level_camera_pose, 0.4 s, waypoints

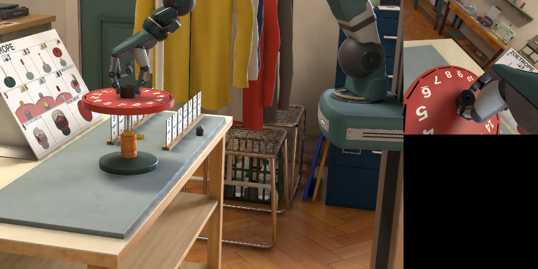R -164 341 1521, -1 99 -15, -100 -1 -2, 17, tips 16 23 124, 16 66 125, 6 45 63. Camera 541, 1 28 96, 100 -2 0
R459585630499599485400499498017t500500500i500500500m500500500

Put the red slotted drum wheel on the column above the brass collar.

R459594630499599485400499498002t502520495i503480494
